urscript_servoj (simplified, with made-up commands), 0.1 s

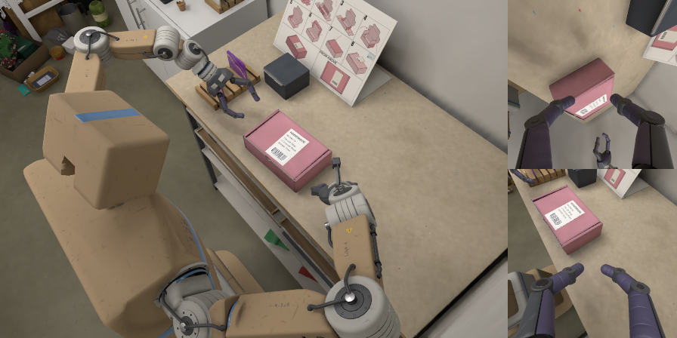R joints 130 43 -130 114 -28 9 -161, 465 -159 1016, 35 53 -77, 83 -56 0, 25, tips 0 -21 146, 0 21 147. L joints 99 61 -103 101 -38 18 -57, 486 240 965, 34 -64 -68, 87 -6 50, 54, tips 0 36 146, 0 -35 146. Torso joints 471. Base. Camera 59 -522 1968, 25 48 -84, 79 -60 -11
right: servoj([2.2639, 0.7490, -2.2735, 1.9865, -0.4875, 0.1657, -2.8034])
right: rq_move(204)
right: set_thumb([0.000, -0.021, 0.146])
right: set_index([0.000, 0.021, 0.147])
left: servoj([1.7339, 1.0692, -1.8011, 1.7574, -0.6593, 0.3145, -0.9941])
left: rq_move(146)
left: set_thumb([0.000, 0.036, 0.146])
left: set_index([0.000, -0.035, 0.146])
set_torso([0.471])
set_base([0.000, 0.000, 0.0000])

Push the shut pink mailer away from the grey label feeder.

right: rq_move(205)
right: set_index([0.000, 0.021, 0.146])
left: servoj([1.6219, 1.0321, -1.7924, 1.6858, -0.5900, 0.3321, -0.8897])
left: rq_move(135)
left: set_thumb([0.000, 0.037, 0.146])
left: set_index([0.000, -0.038, 0.146])
set_base([0.000, 0.000, -0.0004])
